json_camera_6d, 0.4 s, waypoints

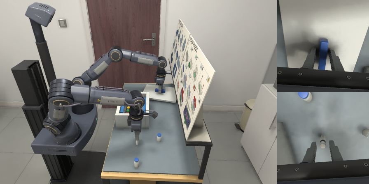R -6 223 976, 2 85 53, -6 53 -85, 31. L 163 -11 1404, 2 85 52, -27 51 -82, 33. Base. Camera 774, -2 -85 -52
{"right": {"position": [-0.006, 0.223, 0.976], "rotation": [0.998, 0.016, -0.059, -0.058, 0.528, -0.847], "gripper": 0.031}, "left": {"position": [0.163, -0.011, 1.404], "rotation": [0.962, 0.126, -0.242, -0.272, 0.507, -0.818], "gripper": 0.033}, "base": [0.000, 0.000, 0.000]}

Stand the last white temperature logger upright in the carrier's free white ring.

{"right": {"position": [-0.006, 0.227, 0.978], "rotation": [0.998, 0.024, -0.054, -0.058, 0.530, -0.846], "gripper": 0.031}, "left": {"position": [0.163, -0.011, 1.404], "rotation": [0.962, 0.123, -0.243, -0.271, 0.509, -0.817], "gripper": 0.033}, "base": [0.000, 0.000, 0.000]}
